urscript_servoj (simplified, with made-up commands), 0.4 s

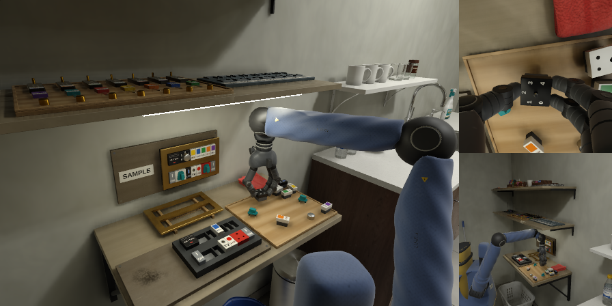R joints 158 12 -133 91 -70 64 -131, 686 -58 68, 1 0 -100, 27 -96 0, 39, tips 0 -31 176, 15 31 178, -15 31 178. Torso joints 186. Base. Camera -209 233 602, 91 -17 -38, -17 -98 2
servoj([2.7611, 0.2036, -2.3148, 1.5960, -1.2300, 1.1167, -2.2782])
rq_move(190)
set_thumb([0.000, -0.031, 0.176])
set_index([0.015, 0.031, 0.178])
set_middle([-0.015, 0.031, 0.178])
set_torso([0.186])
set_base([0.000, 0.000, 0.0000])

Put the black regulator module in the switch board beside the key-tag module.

servoj([2.7646, 0.1788, -2.1357, 1.6348, -1.2942, 1.1262, -1.7054])
rq_move(215)
set_thumb([0.000, -0.014, 0.171])
set_index([0.015, 0.017, 0.175])
set_middle([-0.015, 0.017, 0.175])
set_base([0.000, 0.000, -0.0002])
